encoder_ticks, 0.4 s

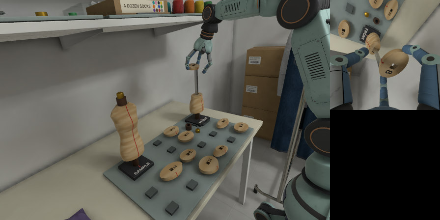R joints 10 6 75 9 68 -21, 542 -56 381, 36 6 -93, 92 15 37, 85, tips 0 -48 147, 47 22 147, -47 22 147. Torso joints 156. Base. Camera -63 650 569, 72 -55 -41, -64 -76 -10
2162,2118,2896,2156,2822,1815,85,0,-48,147,47,22,147,-47,22,147,156,0,0,2048

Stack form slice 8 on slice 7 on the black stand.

2230,2231,2726,2196,2875,1757,70,0,-47,147,34,20,146,-35,20,146,156,0,0,2048
